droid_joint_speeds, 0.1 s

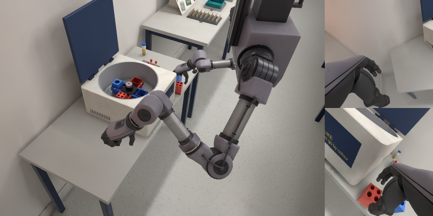R joints -34 16 119 -1 -49 24, 296 -347 97, 0 1 -100, 98 -18 -1, 61, tips 15 9 124, 24 85 126, 5 85 125, -11 40 66, -27 38 59. L joints 19 40 122 38 -98 20, 504 400 401, 0 1 -100, -100 0 0, 62, tips 15 -8 125, 24 -85 125, 5 -85 126, -11 -40 66, -27 -38 59. Torso joints 527. Base. Camera 326 979 1183, 4 -70 -71, -100 -9 4

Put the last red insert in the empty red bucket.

[0.02, -0.05, -0.08, -0.06, 0.06, -0.03, 0.38, 0.000, 0.009, 0.000, -0.004, -0.011, 0.000, 0.000, 0.000, 0.000, 0.000, 0.000, 0.000, 0.000, 0.000, 0.000, 0.00, 0.00, 0.00, 0.00, 0.00, 0.00, 0.36, 0.000, 0.000, 0.000, 0.000, 0.000, 0.000, 0.000, 0.000, 0.000, 0.000, 0.000, 0.000, 0.000, 0.000, 0.000, 0.000, 0.000, 0.000, 0.00]
